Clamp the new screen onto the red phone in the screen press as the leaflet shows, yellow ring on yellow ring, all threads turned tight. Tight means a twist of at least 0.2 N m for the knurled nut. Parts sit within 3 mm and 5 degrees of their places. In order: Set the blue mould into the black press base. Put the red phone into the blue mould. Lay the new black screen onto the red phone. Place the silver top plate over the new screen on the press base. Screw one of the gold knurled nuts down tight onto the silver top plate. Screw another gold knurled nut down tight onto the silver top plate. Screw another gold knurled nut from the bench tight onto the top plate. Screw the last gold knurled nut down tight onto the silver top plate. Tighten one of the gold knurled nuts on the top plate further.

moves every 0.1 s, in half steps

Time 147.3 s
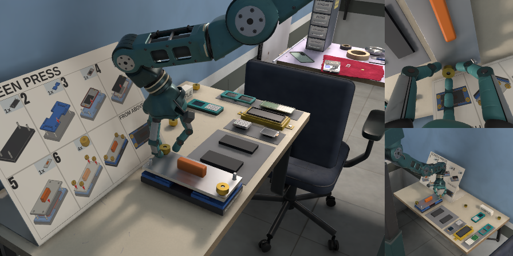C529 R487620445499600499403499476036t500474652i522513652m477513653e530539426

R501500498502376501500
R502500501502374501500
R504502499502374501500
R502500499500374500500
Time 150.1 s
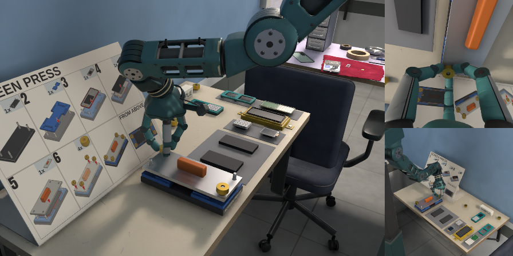C529 R487621445499600500417499445022t500480652i516509651m484509652e537545421

R500498500501624498500
R500498500498626499500
R502498501498626499500i494496497m509493495
R502498501498624499500
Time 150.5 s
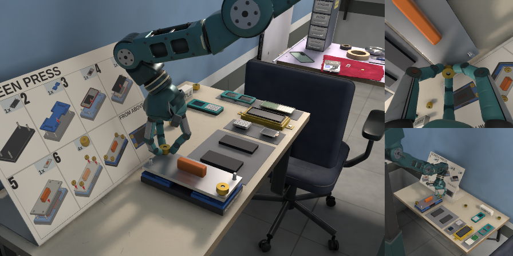C529 R487621445500600500405499530022t500480652i516509651m484509652e527535430

R502498501498624499500i493495497m509493495
R500498500498624501500i493495497m509493495
R501498498499626502500i493495497m509493495
R501498498500624500500i493495497m509493495
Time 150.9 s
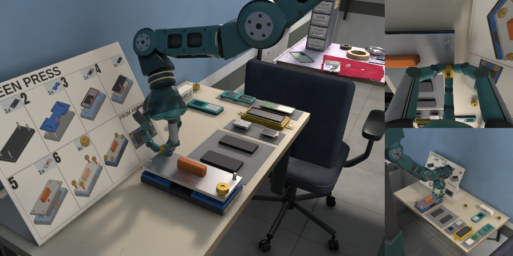C529 R487621445500600501463499593022t500480652i516509652m484509652e536541434

R501498498498624499500m509493495
R501500498498624501500i493495496m509493495
R501498498499626502500i493495496m509493495
R501498498499626502500i493495496m509493495
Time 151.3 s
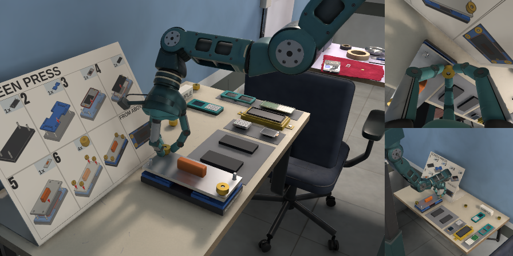C529 R487621445500600500549500587022t500480652i516509652m484509652e552552430

R501498498499624502500i493495496m509493495
R501498498500624500500i493495496m509493495
R499498498500618500500i493495496m508493495
R499498498502610501500i493495496m508493495
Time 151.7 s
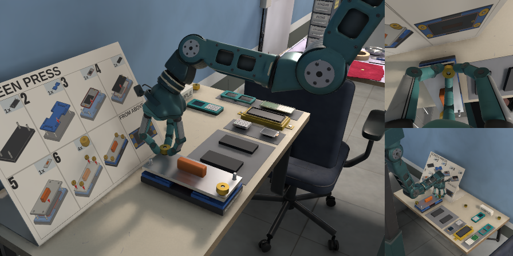C529 R488621445500600499598500520022t500480652i516509652m484509652e564559422

R498498499501590502500i493495497m508493496
R498498499501552502500i493494497m508493496
Ri492494497m508493496
Ri492494496m508493496
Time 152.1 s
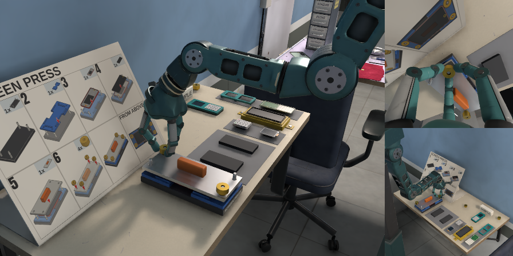C529 R487621445499600499599501488022t500480652i517510652m484509652e567560419

Ri492494496m508493496
R498498499502496499500t500504498i495496497m505495497
R498498499502490499500t500501500i499499500m501499500
R498498499501472498500t500499500i501500500m499500500
R500500500501438498500t500498500i501501500m499501500
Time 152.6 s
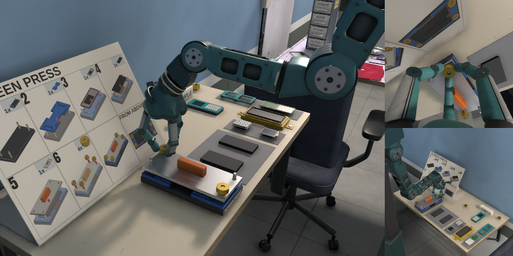C529 R487620444499600500600501496024t500480652i518511653m483510652e566560419

R499502502501408498500t500498500i501501500m498501500
R499502502500390500500t500498500
R499500502500380500500t500499500
R499500502500374500500i501501500m498501500
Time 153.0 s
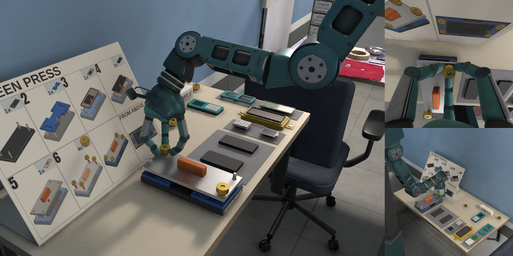C529 R488621445500600500577500564028t500477652i519511653m482511652e559557425

R498500501500374500500
R498498499500374500500t500499500
R500498500500374500500m499501500
R500500500500374500500
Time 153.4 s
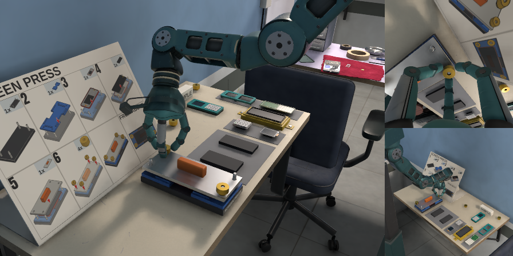C529 R487620445499600501498499600030t500477652i520512653m480511652e545548433

R500500500501374498500
R499498498501374498500i501500500
R499498498501376498500
R501500498500374500500
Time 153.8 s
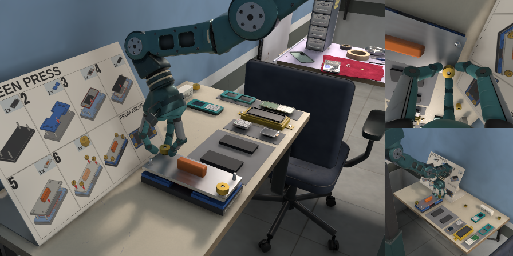C529 R487620445500600500421499561031t500476652i521512653m480512652e530536433

R501500498500374500500
R501500498500374500500
R501498498502376501500
R501500498502376501500
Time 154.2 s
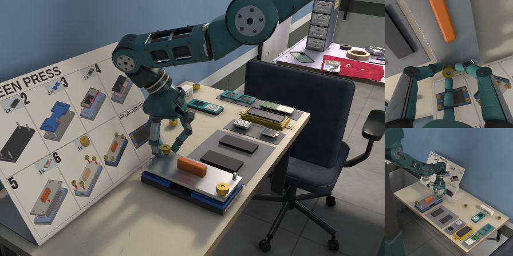C529 R487620445499600499403499477031t500476652i521512653m480512652e530539426

R501500498502374501500
R502500501502374499500
R502500501502374499500
R502500499502374501500
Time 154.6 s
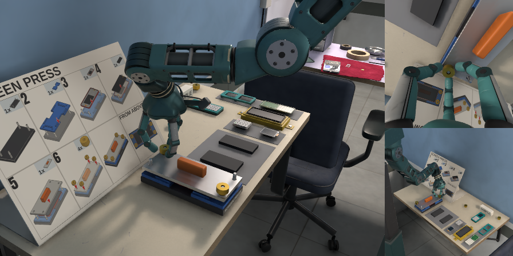C529 R487620445500600500458500409031t500476652i521512653m480512652e543550418

R502502499500376500500
R504502499500376500500
R502500501499376502500
R502500501501382502500
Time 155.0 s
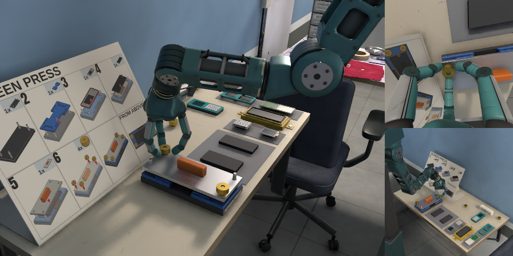C529 R487620444501600499543499410031t500476652i521512653m480512652e559558416

R499500502501390502500
R499500502501416502500
R499500504501458502500
R499500502500488500500
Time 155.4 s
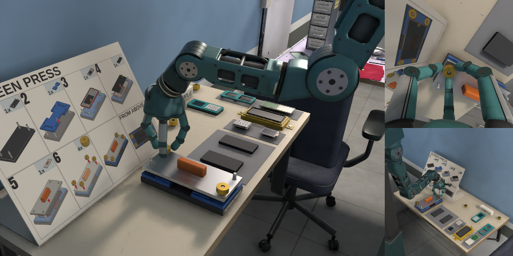C529 R487620445499600500586501449031t500476652i521512653m480512652e566560417

hold
hold
Rt500505501i494497500m505497500
R502500499500504500500t500510501i490494500m510494500
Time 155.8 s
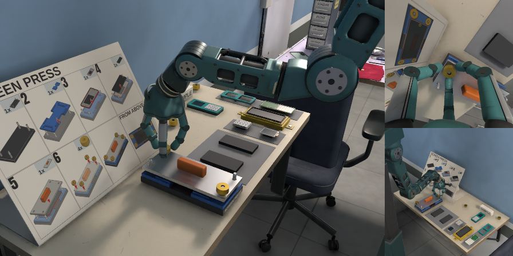C529 R487620445500600500586500449030t500477652i520512653m480511652e566560417

R502500499500512500500t500509500i492496499m507496500
R500500500500526500500t500507496i489494494m510494495
R501504498499558498500t500518488i475486482m524486483
R501502498498588499500t500527481i465480471m534480471
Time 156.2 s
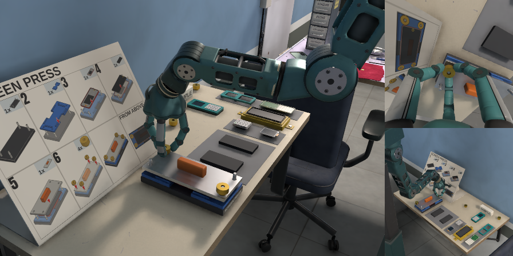C529 R487620445500600500574500432021t500481652i516509653m484509653e564560417

R501500498500610500500t500528482
R500498500500620500500t500527483
R501498498501624498500
R501498498501624498500
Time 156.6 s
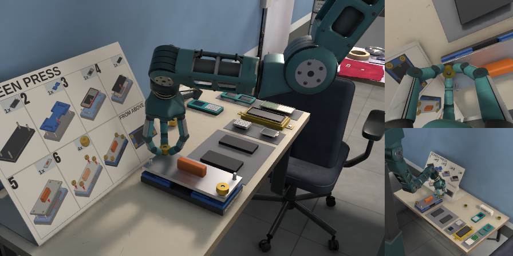C529 R487621445499600499501499400020t500482651i516509652m485509652e553555417

R501498498501624498500
R501498498500626500500
R500498500498626499500
R500498500498624499500
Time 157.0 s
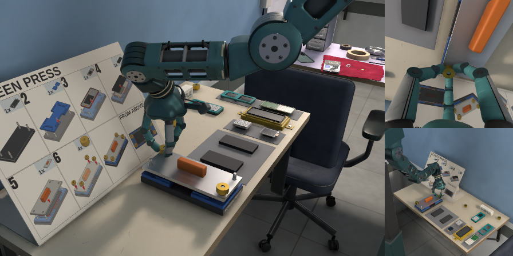C529 R487621445499600500423499436020t500482651i516509652m485509652e537545421

R501496498499606498500
R501496498501586498500
R501496498500572500500
R501496498500566500500
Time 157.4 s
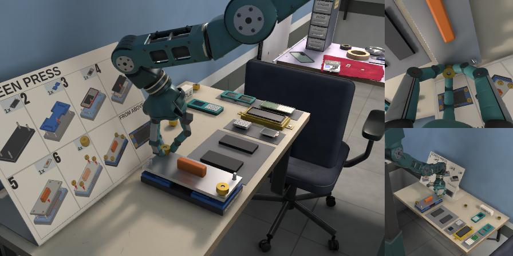C529 R487621445500600500400500497020t500482651i516509652m485509652e528536427

R501496498500566500500
R501498498498566499500
R500496500498554501500
R501496498499536502500
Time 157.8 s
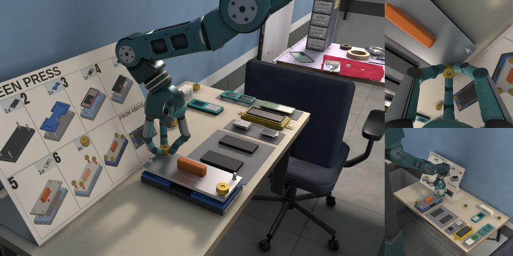C529 R487621445500600500408500540020t500482651i516509652m485509652e527534432

R501496498500524500500
R501496498500522500500
R501496498500522500500
R501496498500522500500
